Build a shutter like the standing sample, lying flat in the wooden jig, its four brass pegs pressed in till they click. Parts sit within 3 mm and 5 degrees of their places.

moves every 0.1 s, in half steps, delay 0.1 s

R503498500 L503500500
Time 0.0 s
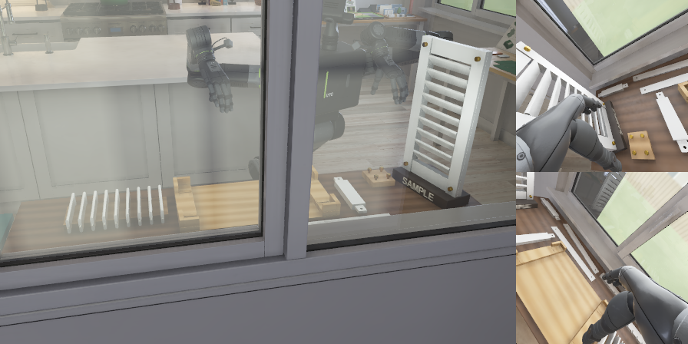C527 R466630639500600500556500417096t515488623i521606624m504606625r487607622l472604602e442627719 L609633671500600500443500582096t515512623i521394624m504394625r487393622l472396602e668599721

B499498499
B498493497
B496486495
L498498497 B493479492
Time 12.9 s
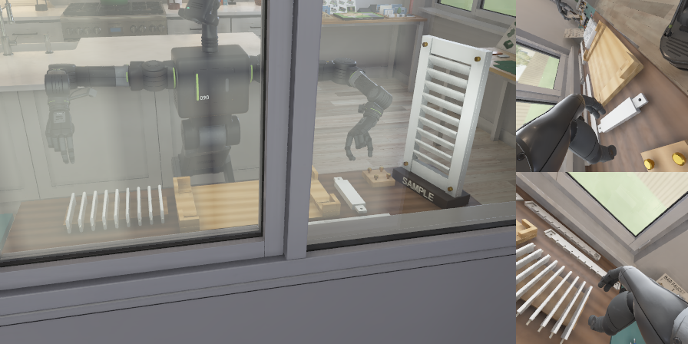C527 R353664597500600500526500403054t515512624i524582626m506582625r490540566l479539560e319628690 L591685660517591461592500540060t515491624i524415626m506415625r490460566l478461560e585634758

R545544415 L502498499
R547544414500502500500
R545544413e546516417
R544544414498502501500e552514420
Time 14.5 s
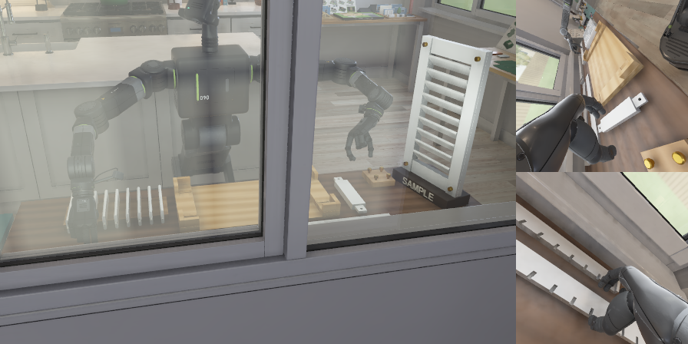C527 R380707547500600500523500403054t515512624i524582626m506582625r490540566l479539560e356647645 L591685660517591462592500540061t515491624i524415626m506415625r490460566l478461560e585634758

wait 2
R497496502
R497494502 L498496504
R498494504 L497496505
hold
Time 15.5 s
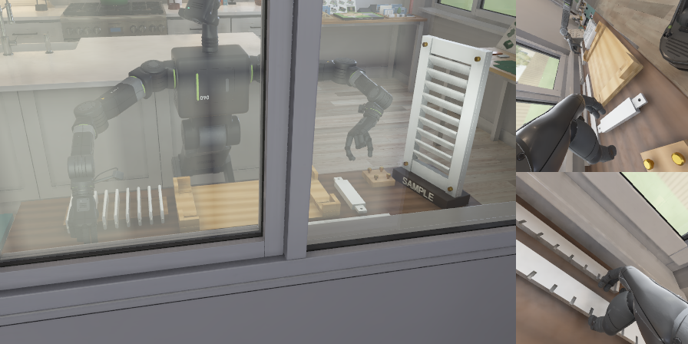C527 R380706547500600500523500403054t515512624i524582626m506582625r490540566l479539560e356647645 L591685660517591462592500540061t515491624i524415626m506415625r490460566l478461560e585633758

R497528502
R498524501 L498496501
R500514503
R500504503e500494500
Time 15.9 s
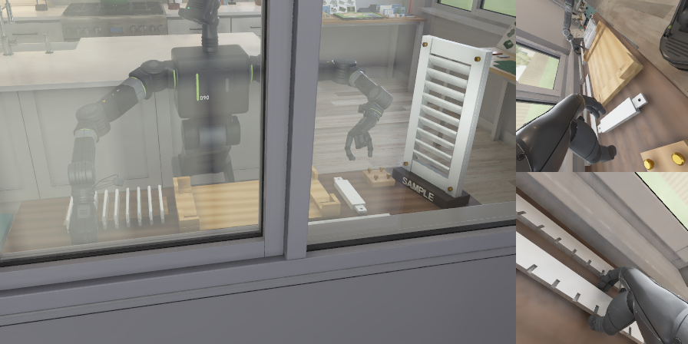C527 R380712547500600500523500403054t515512624i524582626m506582625r490540566l479539560e357649645 L591685660517591462592500540061t515491624i524415626m506415625r490460566l478461560e585633758

hold
hold
Rt500503500i500497500m500497500
Rt500509500i500492500m500492500
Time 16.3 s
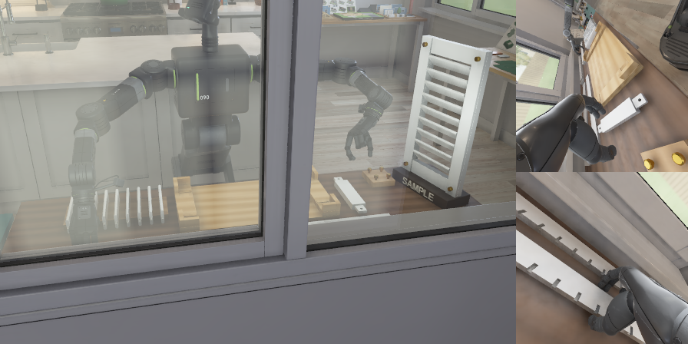C527 R380712547500600500523500403054t515512624i524582626m506582625r490540566l479539560e357649645 L591685660517591462592500540061t515491624i524415626m506415625r490460566l478461560e585633758

Rt500512500i500488500m500488500
Rt500511500i500487500m500488500
Rt500506499i500497499m500498499l500500499
Rt502523494i499491497m499492496r500501498l500500497
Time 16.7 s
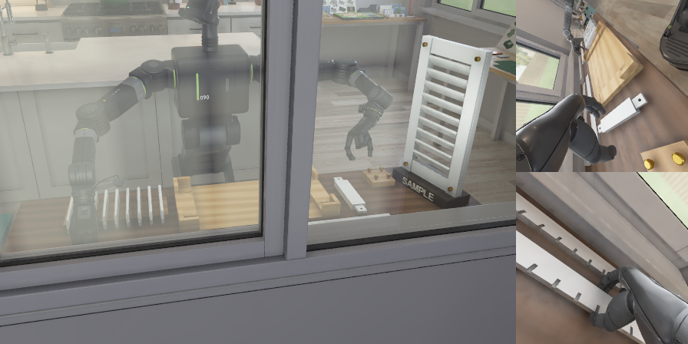C527 R380712547500600500523500403040t515518625i524573626m507573626r490540566l479539560e357649645 L591685660517591462592500540061t515491624i524415626m506415625r490460566l478461560e585633758

Rt504538487i498484495m499486494r500500497l501500497
Rt504540484i498481494m499483493
Rt504541484i497477494m499479493r500500497l501501498
Rm499479492r500500497l501501498
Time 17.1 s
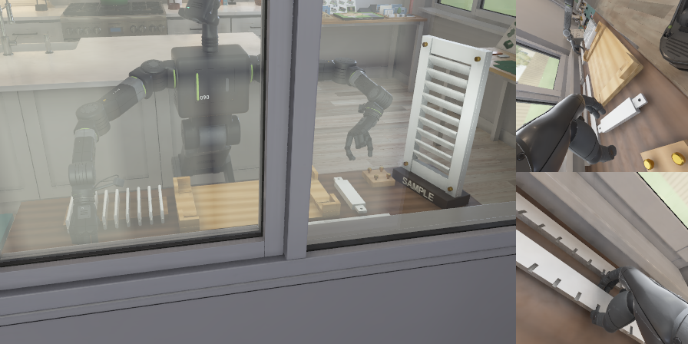C527 R380712547500600500523500403037t515522624i524573625m506573625r490540563l479540556e357649645 L591685660517591462592500540061t515491624i524415626m506415625r490460566l478461560e585633758

Rl500500498
Ri498477493r500500497l500500498
R498496501
R497480500r500501497l500501498
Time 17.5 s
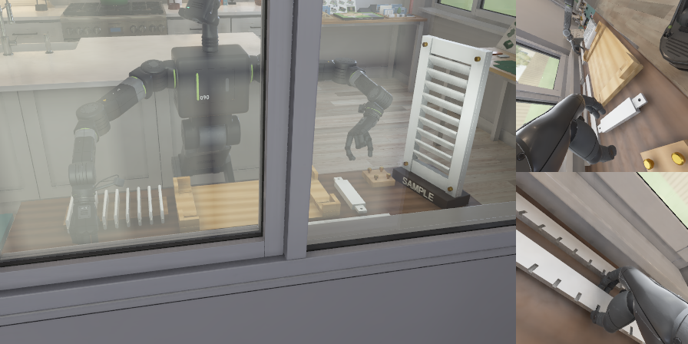C527 R380712547500600500523500403037t515521624i523573626m505573625r490540560l479540554e357649645 L591685660517591462592500540061t515491624i524415626m506415625r490460566l478461560e585633758

R497458500
R501426502
R511408507m500480493r500501498l500501498
R542420520
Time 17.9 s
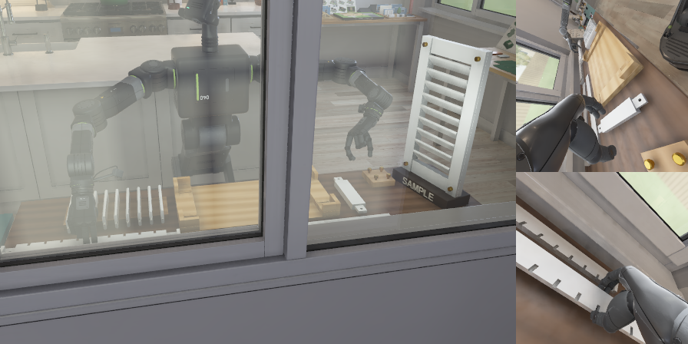C527 R380699547500600500523500403037t515521624i523573625m505573625r490541557l478541552e354643646 L591685660517591462592500540061t515491624i524415626m506415625r490460566l478461560e585633758

R574452535
R595478545501500502500r500502499
R597490548500500503500e502492496
R601494550e509494493
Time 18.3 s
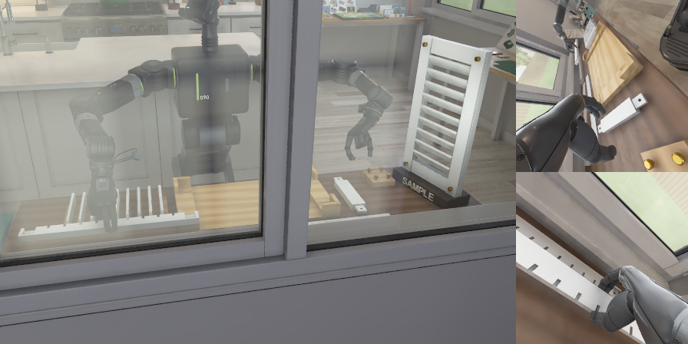C527 R396693554499600500523500403037t515521624i523573625m506573625r490543556l478542551e352641647 L591685660517591462592500540061t515491624i524415626m506415625r490460566l478461560e585633758

R600494548e518498488
R603494549e528500483
R601496550
R601492550500500500500
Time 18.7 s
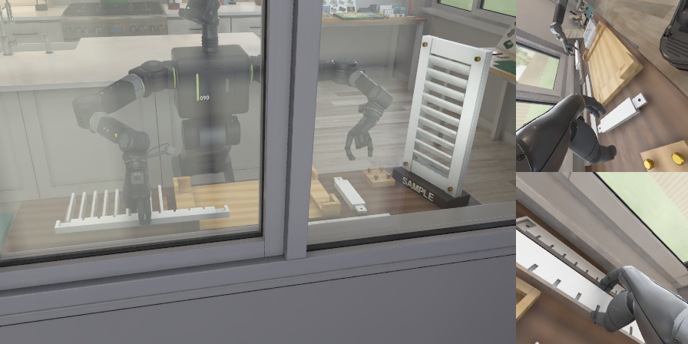C527 R418693564498600499523500403037t515521624i523573625m506573625r490543556l478542551e355641644 L591685660517591462592500540061t515491624i524415626m506415625r490460566l478461560e585633758

R600494548
R599494547
R598494550501498502500e560500475
R598494550e565498476
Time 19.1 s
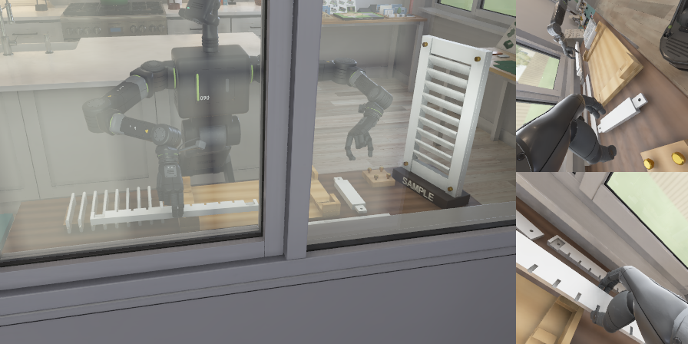C527 R440692574498600499523500403037t515521624i523573625m506573625r490543556l478542551e365642640 L591685660517591462592500540061t515491624i524415626m506415625r490460566l478461560e585633758

R600494548e571500480
R597494548498500501500e577504482
R598494550e582502484
R598496550e585502488
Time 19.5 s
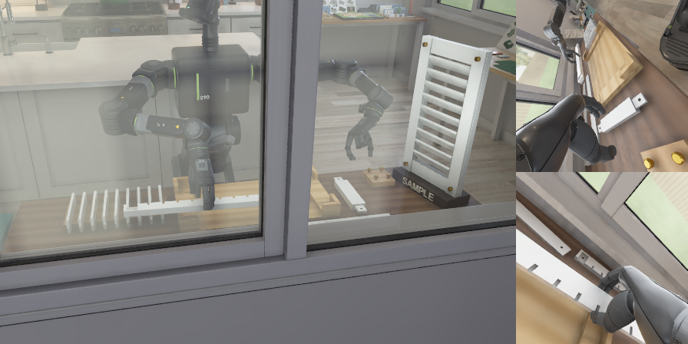C527 R464691585497600499523500403037t515521624i523573625m506573625r490543556l478542551e384643634 L591685660517591462592500540061t515491624i524415626m506415625r490460566l478461560e585633758

R599494547e589502493
R599494547500500500500e593500498
R597496548e595500504
R593496546498500501500e594500509
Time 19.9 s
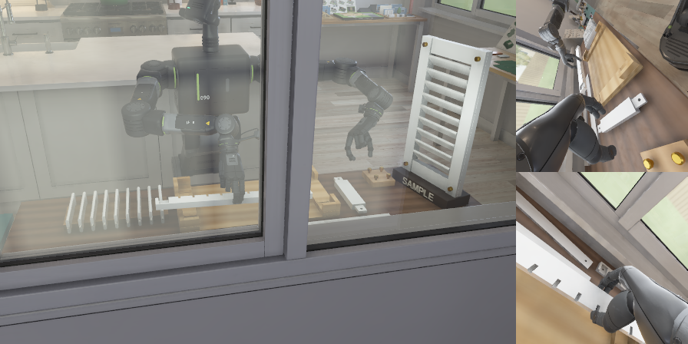C527 R484691594496600499523500403037t515521624i523573625m506573625r490543556l478542551e398643633 L591685660517591462592500540061t515491624i524415626m506415625r490460566l478461560e585633758

R581502540e585502514
R552516527e556508512
R521524514
R502518506
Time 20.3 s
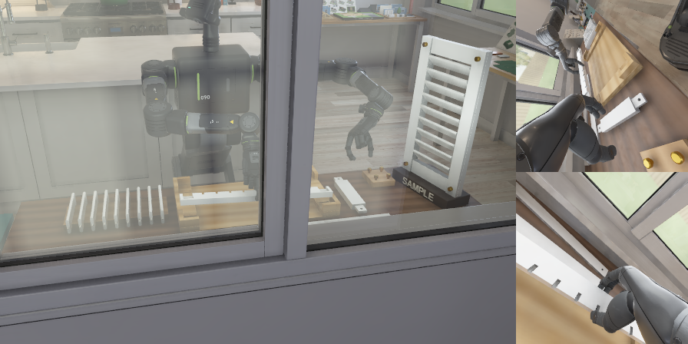C527 R499694601495600499523500403037t515521624i523573625m506573625r490543556l478542551e415644636 L591685660517591462592500540061t515491624i524415626m506415625r490460566l478461560e585633758

R498504501
hold
hold
R498498501506500501500
